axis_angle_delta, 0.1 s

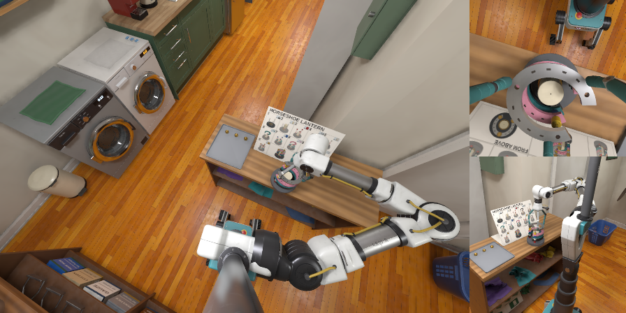R 419 -208 159, -1 0 -100, 39 92 0, 122, tips 0 -65 199, 59 35 200, -59 35 200. Base. Camera 59 6 1013, 40 11 -91, 25 -97 -1

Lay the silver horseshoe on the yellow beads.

position: 0.1 0.1 -0.5; rotation: -0.67 -0.65 -0.36 0.1; gripper: 10.7; thumb: 0.0 2.2 0.0; index: -3.1 -1.8 -0.1; middle: 3.0 -1.8 -0.1
